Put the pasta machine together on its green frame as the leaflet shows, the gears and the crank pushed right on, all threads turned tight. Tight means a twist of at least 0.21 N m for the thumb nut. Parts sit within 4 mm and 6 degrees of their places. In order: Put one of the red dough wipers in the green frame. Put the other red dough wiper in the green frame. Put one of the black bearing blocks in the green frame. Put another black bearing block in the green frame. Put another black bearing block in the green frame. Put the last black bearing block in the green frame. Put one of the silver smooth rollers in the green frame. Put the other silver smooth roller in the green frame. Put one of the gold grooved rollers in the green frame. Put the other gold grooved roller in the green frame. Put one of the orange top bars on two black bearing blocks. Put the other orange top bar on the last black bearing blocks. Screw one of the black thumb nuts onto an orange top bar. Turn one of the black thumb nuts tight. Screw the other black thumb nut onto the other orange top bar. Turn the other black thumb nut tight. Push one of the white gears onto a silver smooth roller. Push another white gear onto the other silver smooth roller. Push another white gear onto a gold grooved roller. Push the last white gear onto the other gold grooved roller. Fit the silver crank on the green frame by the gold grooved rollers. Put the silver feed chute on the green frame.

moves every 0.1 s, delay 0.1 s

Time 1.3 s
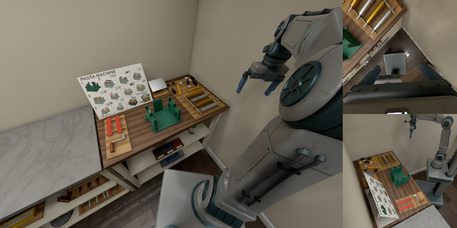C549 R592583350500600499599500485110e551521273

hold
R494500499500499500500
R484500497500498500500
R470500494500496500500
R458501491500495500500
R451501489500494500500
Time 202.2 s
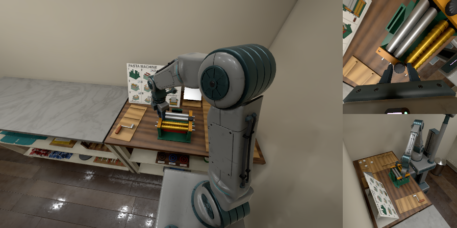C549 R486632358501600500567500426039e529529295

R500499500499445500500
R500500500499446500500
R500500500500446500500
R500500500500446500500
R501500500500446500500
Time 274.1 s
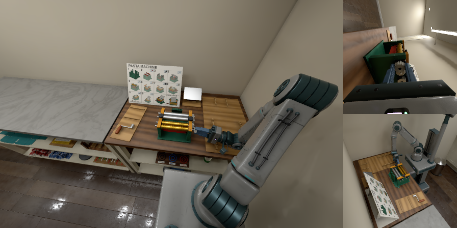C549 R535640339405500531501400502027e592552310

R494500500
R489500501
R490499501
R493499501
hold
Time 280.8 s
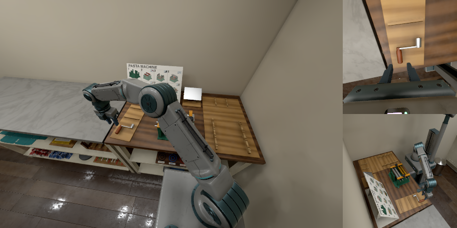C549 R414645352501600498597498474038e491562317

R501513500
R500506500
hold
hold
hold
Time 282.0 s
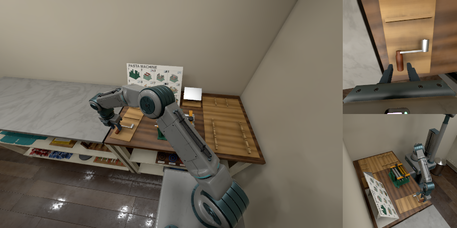C549 R415656352500600500597500476038e489565319

R500512500
R501508500
R501504500
R501502500
R500501500500500500462
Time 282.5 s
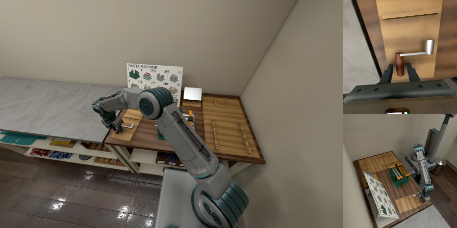C549 R415662352500600500597500476038e488567320

hold
hold
hold
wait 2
R503492501500502500500e505497501
R506484502500505500500e508492500
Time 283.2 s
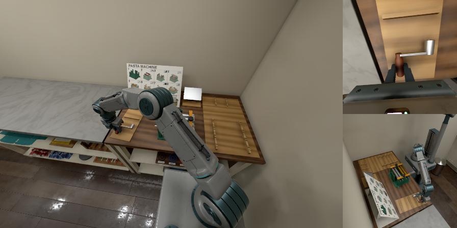C549 R415662352500600500597500476020e489567320

R512483504500511500500
R516486505500516500500
R519488508500518500500
R519488508500519500500
R519489508500519500500
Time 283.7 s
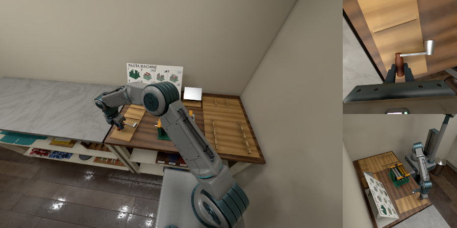C549 R422654355500600500588500453020e495559318

R519489509500519500500
R519488509500519500500
R518488508500519499500
R517489508500519499500
R517489509500519500500
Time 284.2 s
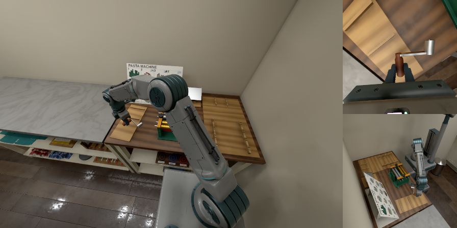C549 R431649358500600500569500427020e499554316

R519490509500519500500
R519490509500519500500
R519490508500519500500
R520491508500519500500
R521492507500519500500e512491498
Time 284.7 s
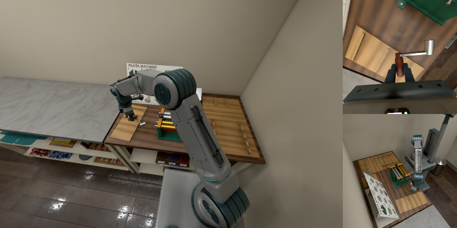C549 R442643363500600500535500406020e505548313

R522493507500519500500
R524496506500519500500
R525497506500519500500
R524499505500517499500
R522501503500514499500
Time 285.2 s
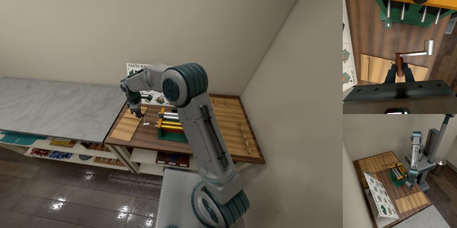C549 R454641367500600500501500400020e511543311

R517503502500510500500
R513503501500506500500
R507501500500504500500
R504500500
hold
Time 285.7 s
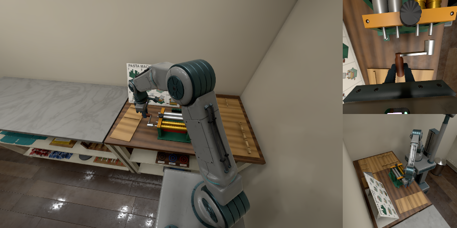C549 R461642368500600500487500401020e513541310

R501500500
hold
hold
hold
R503500500
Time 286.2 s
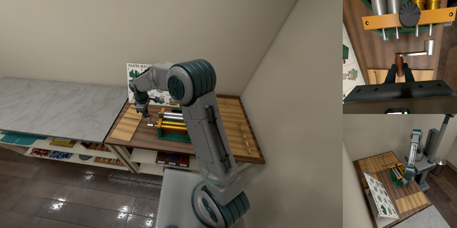C549 R461642368500600500486500401020e513541310

R506500499500500499500
R506499499
R505499499
R505500499
R506500499
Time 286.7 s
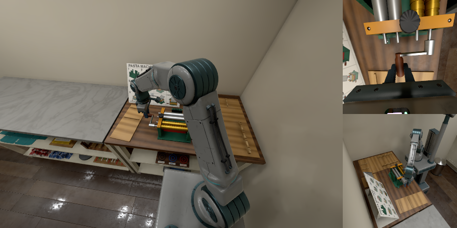C549 R464642367501600500486500401020e514541309

hold
hold
hold
hold
R506500499
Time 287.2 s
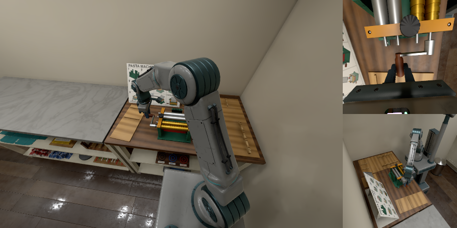C549 R465642367501600500486500401020e515540309

R511500498
R511499499
R507499499
R504500499
hold
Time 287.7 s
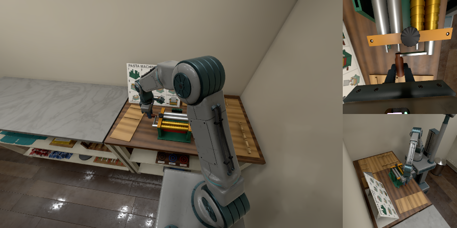C549 R469642367501600500486500401020e517539308

hold
R500505500500500500509
R500511499
R500514498
R500515496
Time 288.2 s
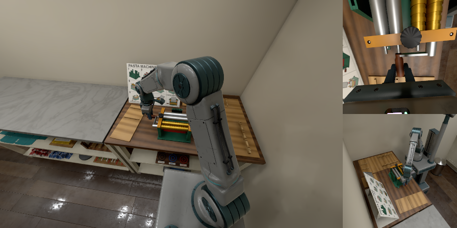C549 R469645366501600500486500401021e516539309

R500517494
R500519491500500500509
R500518488
R500517486500500500510
R499515485500500500504
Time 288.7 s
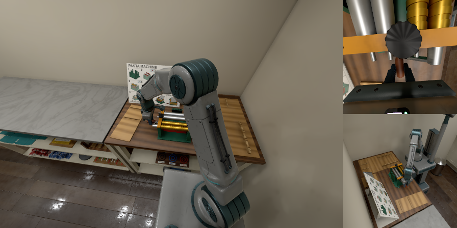C549 R469654362501600500486500401032e514541310

R498514485500500500497
R499512483
R499509481
R498505481500500500496e499497495
R498504483e500497495
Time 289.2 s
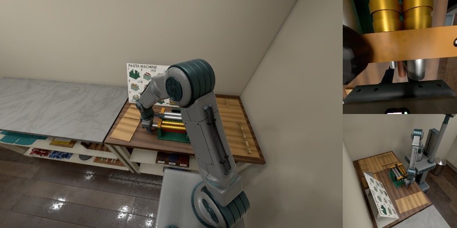C549 R468661353501600500487501401030e512541308

R498504485501501500497e498497495
R498505485e497497494
hold
R499504495502502501500
hold
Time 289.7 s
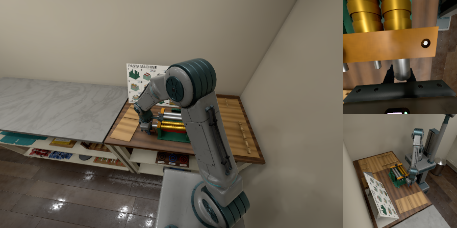C549 R467660349502600499488499401025e512540307

hold
hold
hold
hold
R499504498501501501508
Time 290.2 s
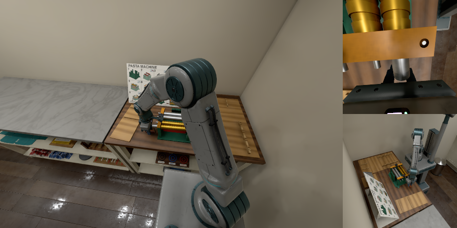C549 R467660349502600499487500401025e512540307

hold
hold
hold
R499499499
R499489500500500501500
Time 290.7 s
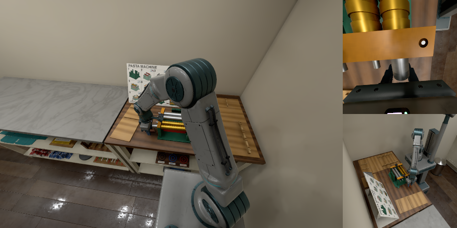C549 R467660348502600499487499401033e512539306

R499479502500500500474
R500473502
R501473500
R506473497500501502500
R510475495500501502500
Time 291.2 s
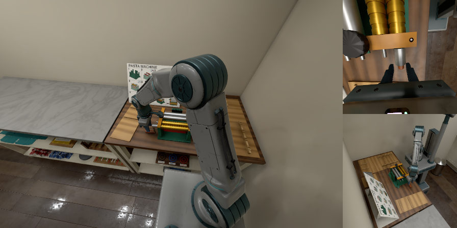C549 R468647349501600499487499401022e517534300

R510481496
R507489498
R506496499
R505499499
hold
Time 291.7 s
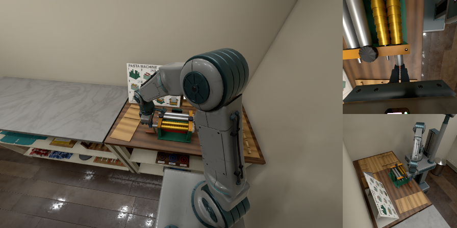C549 R472642347500600499486499401004e520531296

R501500500500500500500
hold
hold
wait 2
R497491501
R494480502
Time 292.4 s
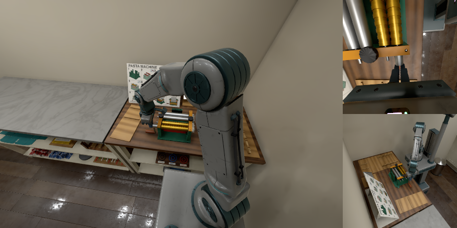C549 R472642347500600499486499401004e521531296

R497468505
R505463510501500500500
R519470523503500500500
R531481534504500500500
R537489541504500499500
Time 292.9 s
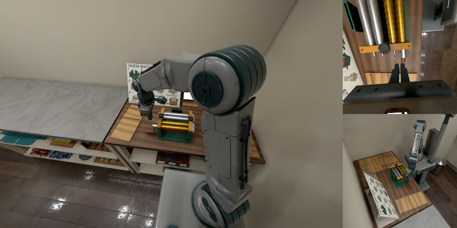C549 R475626355500600502486502401004e525528292

R539492542504500499540
R538495542504500499540
R539498542504500499540
R539502542504500499540
R538505541505501500540
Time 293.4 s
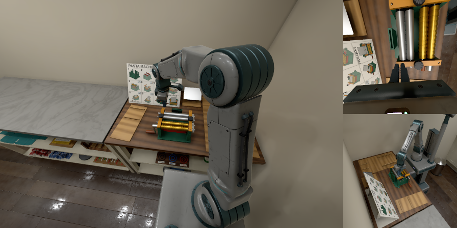C549 R494623374501600508487508401004e529530297

R537508541505501500540
R537511541504500499540
R538513541504500499540e513514525
R537514540505500499540
R537515540505500499533
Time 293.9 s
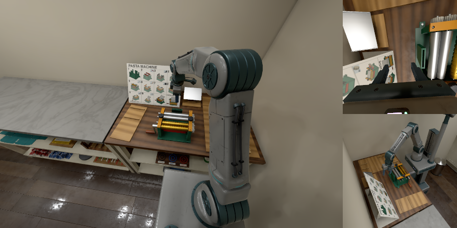C549 R514628396502599516486516402077e535535309

R536517540504500499500
R536519540504500500500
R536518538505500500500
R533516536505500499500
R529515532504500499500
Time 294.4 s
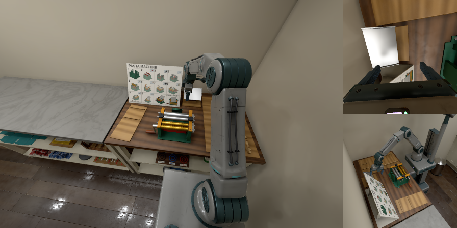C549 R533637417503597523486523404110e541546323

R522512525503500500500
R516508517502500500500
R508504509
R504502504
R502500501501500500500
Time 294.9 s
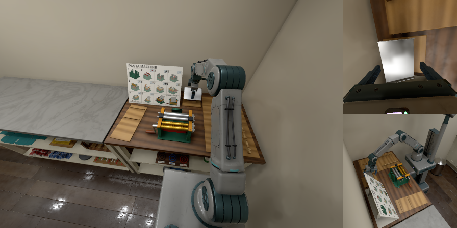C549 R544643429504596527486527405110e546555331

hold
hold
hold
hold
R500507502
R501513504501500499500
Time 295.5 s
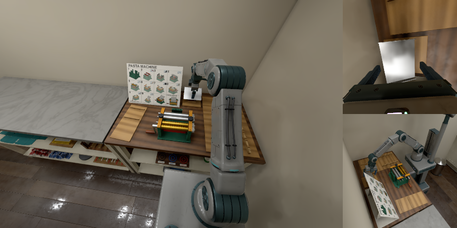C549 R545643430504596528486528405110e546555332

R501516505
R501515504501500500500
R501514504
R501511504
R500507502
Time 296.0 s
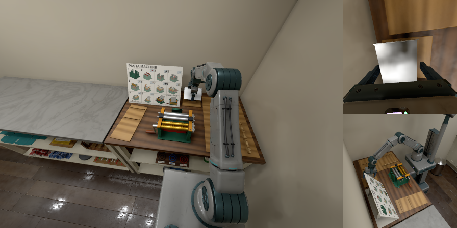C549 R545650432504596529487529405110e545558334

R500504501
hold
hold
R500500500500500500483
hold
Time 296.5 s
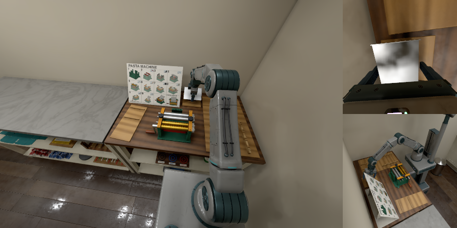C549 R545652432504596529487529405110e545560335

hold
hold
R500500500500500500491
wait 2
R500491500
R500481501
R500473501
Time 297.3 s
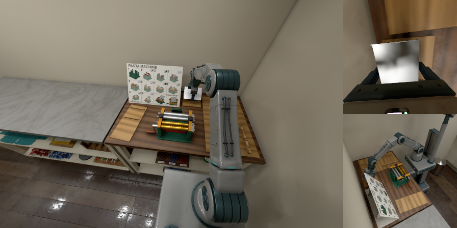C549 R545650432504596529487529405101e545559335

R500469501e504491493
R500460500
R501449500
R499445499
R498444498
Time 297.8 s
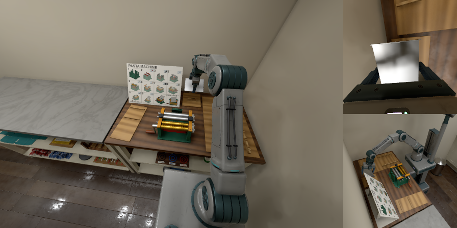C549 R545626433504596529487530405101e546552329

R495445493
R491447486501500500500
R486453477
R481459469
R476468463500500500500
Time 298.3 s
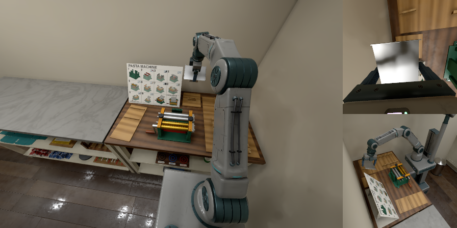C549 R540602426504595530487531406101e544544321

R472477458501500500500
R471490455
R471501454
R473515457500500500500
R475526461
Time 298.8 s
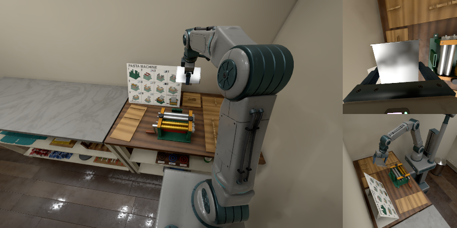C549 R524597401505595532487532406101e538528297

R478536466501500500500
R480541470
R482541473
R485537477
R489528483
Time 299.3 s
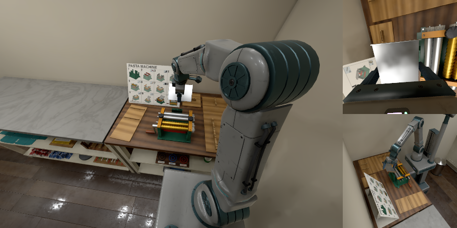C549 R514615386505594533487533407101e536526289

R493520488
R496511493
R498505497
hold
hold
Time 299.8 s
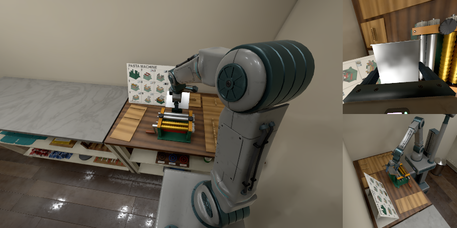C549 R511623382505594533487533407101e534526289

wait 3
R500502500501500500500
R500505500
R501505499
R501504500
R500504500
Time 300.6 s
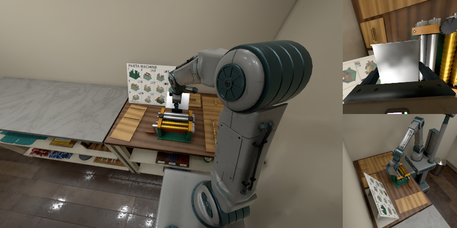C549 R512625381505594534487534407101e534526290

R500505500
hold
hold
hold
R500504500
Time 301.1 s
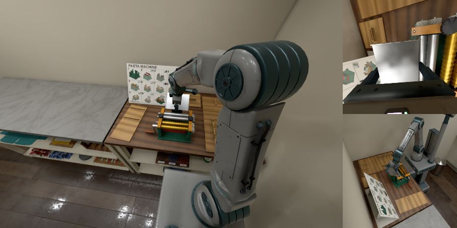C549 R512627382505594534487534407101e534526290

R500507500
R500509499
R500508499501500500500e502502504
R500507500
R500505500
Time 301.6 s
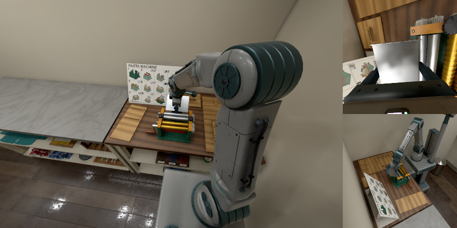C549 R512630381505594534487535407101e534527292

hold
hold
hold
R500501500500500500510
R500501500500500500507
hold
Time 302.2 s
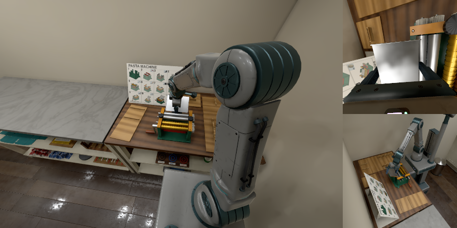C549 R512631381505594534487535407110e534527293

hold
hold
hold
R500492497
R499483493
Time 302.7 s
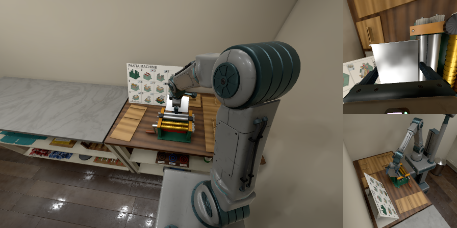C549 R512631381505594534487535407108e534527293

R499477491
R499476490
R501475487
R503475481
R507475471
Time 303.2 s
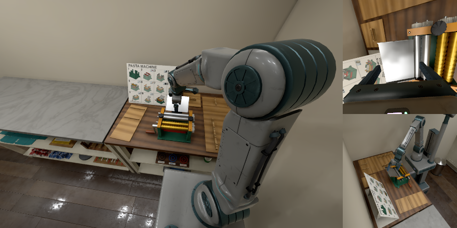C549 R511619375505594535487535407108e537523280

R510476464
R510477464
R509480468
R507486477
R505490485
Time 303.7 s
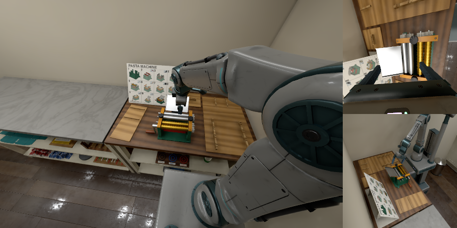C549 R515608360505594535487535407108e540520263

R503495491
R501497496
hold
R500500500
hold
